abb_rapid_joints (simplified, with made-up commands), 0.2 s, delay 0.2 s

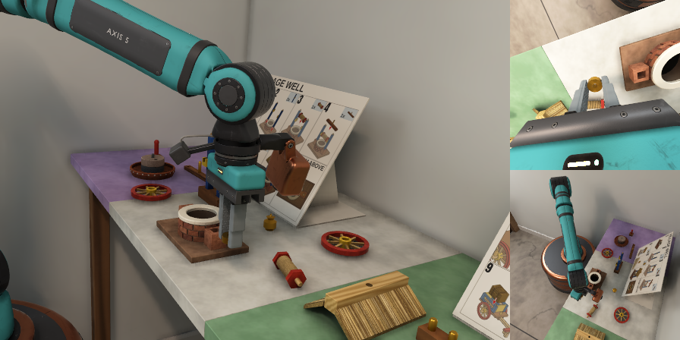R joints 60 1 108 0 71 -48, 357 -516 74, -1 0 -100, 21 98 -1, 25. Camera -80 -1075 396, 62 73 -29, 77 -63 8
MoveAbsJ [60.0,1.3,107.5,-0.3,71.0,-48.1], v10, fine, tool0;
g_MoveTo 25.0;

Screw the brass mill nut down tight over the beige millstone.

MoveAbsJ [50.8,-8.0,111.8,0.0,76.2,-79.3], v400, fine, tool0;
g_MoveTo 0.0;
